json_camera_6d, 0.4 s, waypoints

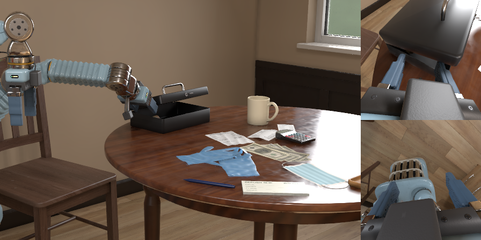R -393 -11 1448, -1 97 24, -7 24 -97, 94. L -119 -42 1949, 31 40 86, 92 10 -37, 60. Camera 508, 1 -97 -24
{"right": {"position": [-0.393, -0.011, 1.448], "rotation": [0.998, 0.027, -0.062, -0.067, 0.235, -0.970], "gripper": 0.094}, "left": {"position": [-0.119, -0.042, 1.949], "rotation": [0.234, -0.912, 0.336, 0.923, 0.099, -0.373], "gripper": 0.060}}

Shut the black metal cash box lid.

{"right": {"position": [-0.393, -0.010, 1.448], "rotation": [0.998, 0.026, -0.062, -0.067, 0.235, -0.970], "gripper": 0.094}, "left": {"position": [-0.119, -0.013, 1.946], "rotation": [0.234, -0.912, 0.336, 0.922, 0.100, -0.373], "gripper": 0.060}}
